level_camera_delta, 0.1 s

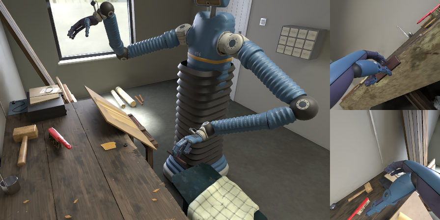R -506 227 1310, -30 64 -71, -89 8 44, 116, tips 15 -27 139, 23 111 142, 6 111 142, -11 112 137. L 88 783 900, -51 73 -46, 53 68 51, 36, tips 18 -50 143, 24 -101 143, 7 -101 144, -9 -24 72. Camera 1569, 0 48 88, 100 -1 0

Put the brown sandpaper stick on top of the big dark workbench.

R500500500 L468466474498509500485t502486496i499506501m500507500r500500500
